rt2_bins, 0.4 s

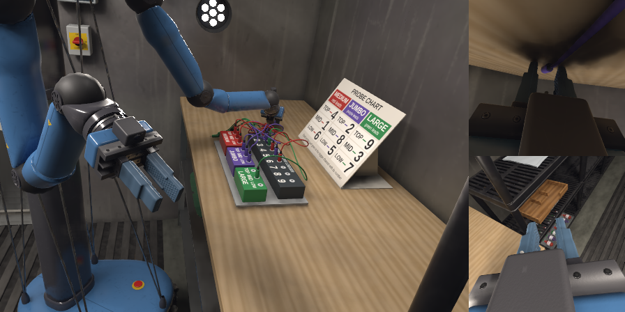R 524 -353 309, 89 -28 -37, -30 -95 0, 27. L 361 803 19, -6 76 -64, -100 -7 1, 27. Base. Camera 752 -704 581, -32 84 -44, 91 40 10

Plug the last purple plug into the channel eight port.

0 128 128 128 128 128 128 182 127 128 127 128 128 128 254 128 128 128
